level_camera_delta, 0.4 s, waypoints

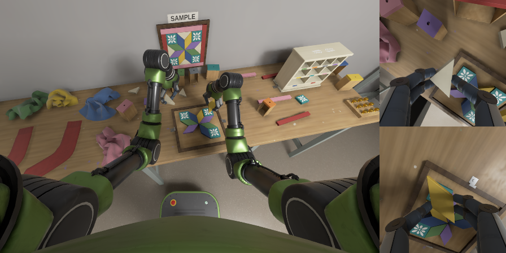R 123 656 516, 0 100 1, 71 0 -71, 37, tips 0 -28 146, 12 26 146, -12 27 146. L -113 575 493, -20 97 -11, 78 23 59, 28, tips 0 23 145, 12 -22 146, -12 -22 146. Base. Head 0 60. Camera 747, 0 87 50, 100 0 0

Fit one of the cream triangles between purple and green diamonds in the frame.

R499499500500500500485t500509498i500492498m500493498 L500500499500500500485t500491497i500508497m500507498 B483498371 E501500
